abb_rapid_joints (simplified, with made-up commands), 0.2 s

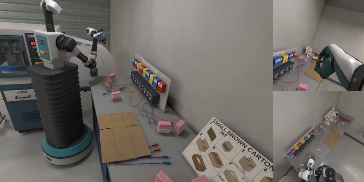R joints 43 -3 126 -106 -101 31, 255 -369 482, -1 -72 -70, -45 -62 64, 0, tips 19 37 105, 19 57 107, 7 43 65, -9 41 58, -20 38 54. Torso joints 435. Base. Camera -839 -1268 764, 79 39 -47, 49 -87 9
MoveAbsJ [42.5,-3.0,125.6,-106.4,-101.0,31.2], v10, fine, tool0;
g_MoveTo 0.0;
Set_thumb [18.9,36.5,105.3];
Set_index [18.6,56.9,107.1];
Set_middle [6.8,43.3,64.7];
Set_ring [-9.5,40.7,57.8];
Set_little [-20.4,38.1,54.0];
Set_torso [435.0];
Set_base [0.0,0.0,0.0];

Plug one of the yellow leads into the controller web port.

MoveAbsJ [41.2,-2.7,126.0,-106.5,-101.2,31.3], v40, fine, tool0;
Set_thumb [21.2,60.4,87.6];
Set_index [24.2,33.0,89.0];
Set_middle [6.8,43.3,65.0];
Set_ring [-9.6,40.8,57.3];
Set_little [-19.7,38.2,54.1];
Set_base [-0.1,-0.2,0.0];
